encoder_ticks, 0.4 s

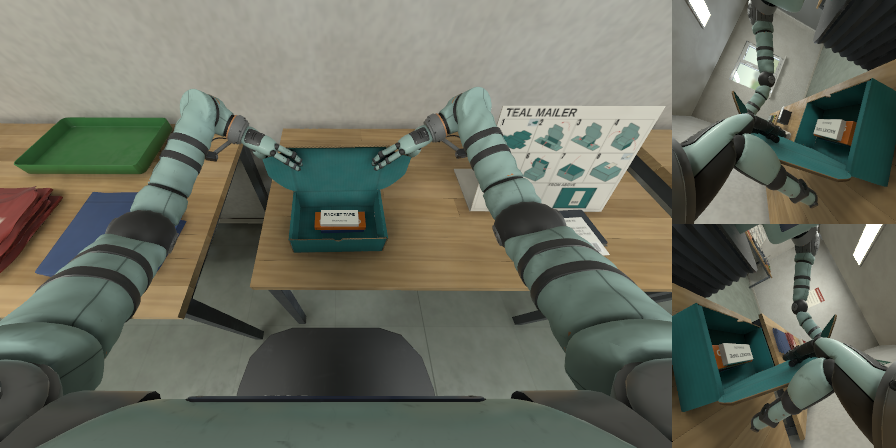R joints 59 28 -13 54 138 -122 -59, 569 -140 180, 12 45 -89, -47 81 35, 79, tips 12 -7 104, 18 85 105, 3 85 105. L joints 56 28 -12 60 135 -117 -57, 564 133 182, 15 -44 -89, 44 83 -34, 79, tips 13 7 104, 18 -85 106, 4 -85 105. Torso joints 262. Base. Head 0 52. Camera 124 0 595, 53 0 -85, 0 -100 0
2719,2368,1903,2658,3616,661,1374,79,12,-7,104,18,85,105,3,85,105,2687,2372,1906,2733,3581,713,1396,79,13,7,104,18,-85,106,4,-85,105,262,0,0,2048,2047,2636

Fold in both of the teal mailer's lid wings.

2722,2364,1902,2652,3615,662,1373,79,12,-6,105,18,85,106,3,85,105,2689,2368,1904,2731,3576,716,1397,79,13,7,105,18,-85,106,4,-85,105,262,0,0,2048,2047,2636
